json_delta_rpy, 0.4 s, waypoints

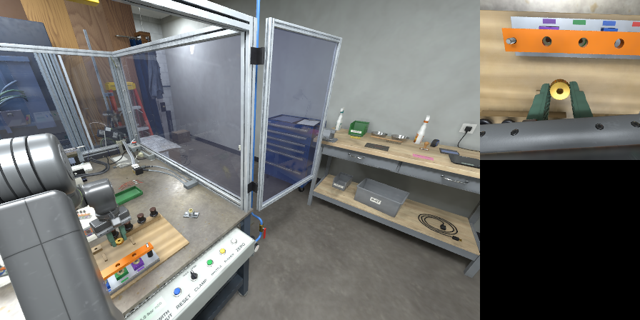R 574 -126 136, 1 0 -100, -12 99 0, 27. Base. Camera -106 -69 707, 61 -67 -42, -74 -67 0

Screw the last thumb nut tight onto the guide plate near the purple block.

{"arm": {"position": {"x": -51.8, "y": -65.1, "z": 0.0}, "rotation": {"roll": -0.2, "pitch": 0.5, "yaw": 7.5}, "grip": 0.15}, "base": {"forward": 0.0, "left": -0.1, "turn_left": 0.0}}
